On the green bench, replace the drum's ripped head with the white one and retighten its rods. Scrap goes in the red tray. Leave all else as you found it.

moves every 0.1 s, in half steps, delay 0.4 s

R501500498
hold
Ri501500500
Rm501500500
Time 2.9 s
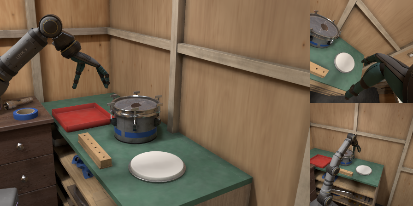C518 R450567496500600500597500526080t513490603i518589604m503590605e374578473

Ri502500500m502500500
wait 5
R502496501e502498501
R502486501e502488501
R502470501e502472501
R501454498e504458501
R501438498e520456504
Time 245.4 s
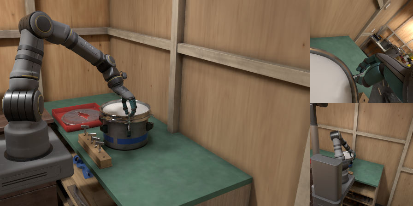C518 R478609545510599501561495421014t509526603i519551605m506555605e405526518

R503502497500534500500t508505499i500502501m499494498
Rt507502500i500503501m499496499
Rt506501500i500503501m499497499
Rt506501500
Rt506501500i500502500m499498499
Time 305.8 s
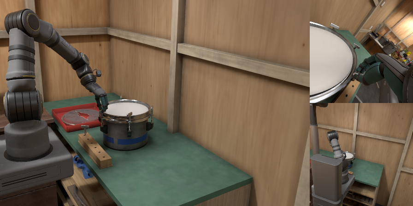C518 R449609554510599501560495420008t511530603i519549604m505552605e395523513

R503502497500552500500t504500500i500502500m500498499
R503502497500552500500t504500500m499499499
R503500497500550500500
R503500497500552500500
R503500497500552500500
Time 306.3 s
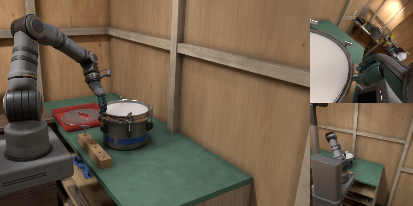C518 R449609553510599497528494404013t510527604i519553605m506554606e396528521

R503500497500552500500t506505499i500499500m499496499
R501500496502544501500t507506499i500498500m499495498
R501500498t508507499
hold
Rt508505499
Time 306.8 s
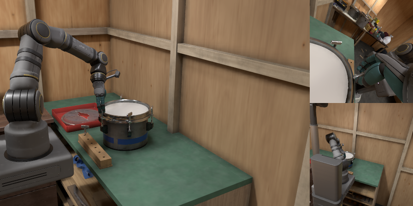C518 R450609553509599494493494400016t508526604i520554605m506555606e399532526

Rt507504500i500501500m499496499
Rt507503500
R501500498499500502500t505502500m499497499
R501500498500492500500t502501500m500499500
R501500498500480500500t500499500m500501500
R501500498500470500500i500501500
R501496498500464500500t501498500i500502500m500502500
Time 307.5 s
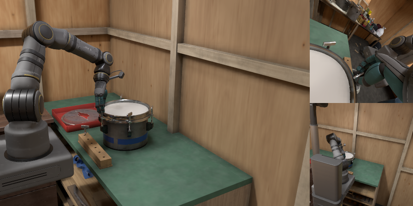C518 R450609553508599494482495402015t508526604i520553605m506555606e400533528

R501478498500466500500t501497500i500503500m500503500
R497456501500470500500
R475440513503484503500t502497500i500502500m499501499
R447438529504498506500t503498500i500502500
R416478546508510509500t503499500
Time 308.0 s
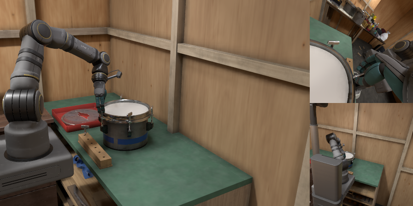C518 R449608553508600495498495400019t508524604i520554605m506557606e398531525

R401528554508516509500t503499500
R408580550507514511500
R429608538506512508500
R455604523504508506500
R477586514
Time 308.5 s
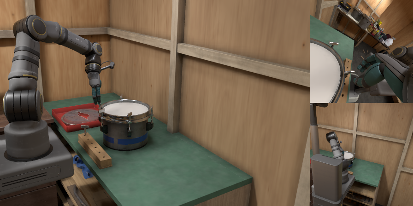C518 R441600558506600498505498400024t511521604i520557605m505558605e396528522

R490552505
R497526501
hold
hold
hold
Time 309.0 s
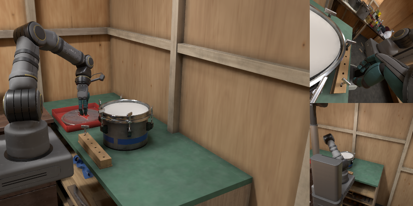C518 R428618564502600501498501400025t512520604i520557605m505558605e393535529

R502518501502500501500t500502500i500499500m500497500
R500536500503500499500t500504500i500497500m500495500
R499552502
R497556501t500503500i500497500
R497550501t501502500i500499500
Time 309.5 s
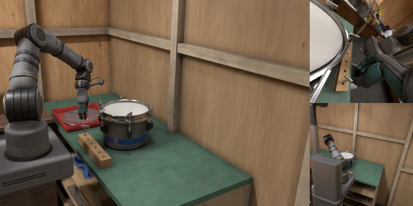C518 R428621565502600501498502400024t512521604i520557605m505558605e393536529

R499542502t500500501
R502526501t500501500m500499500
Rt500505499i500498500m500496499
Rt500501500i500501500m500499500
Rt500504499i500499500m500499499
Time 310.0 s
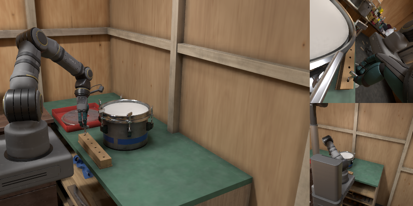C518 R427631565503600502498502400016t513525604i520554605m505554605e393540533

Rt500500501m500499501
Rt500503501i500497501m500496501
Rt500503500i500497500
Rt500505500i500495500m500494500
Rt500505500i500494500m500494500
Rt500505500m500494499
Rt500502499i500499500m500498499
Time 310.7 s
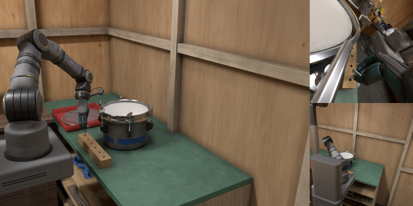C518 R428633565503600502498502400009t513529605i520552606m505549606e393541534

Rt500507497i500498499m499497498
Rt501511496i499497498m499495497
Rt501513496i499495498m499494497
Rt501512496
hold
